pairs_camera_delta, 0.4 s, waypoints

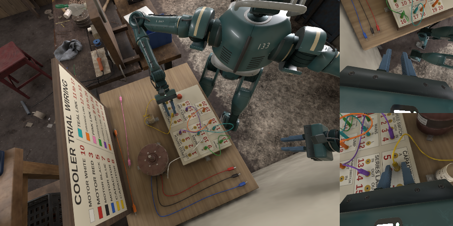R 9 -1 846, 33 91 26, -92 37 -9, 25. L 441 120 588, -44 25 86, 22 -90 38, 25. Base. Camera 1598, -8 -41 -91

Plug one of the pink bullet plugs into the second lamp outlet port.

R: position x=-31 y=-62 z=-88 rotation rx=+7.4 ry=+22.7 rz=+8.5 | L: position x=+0 y=+0 z=+0 | base forward=+0 left=+0 turn_left=+0.0
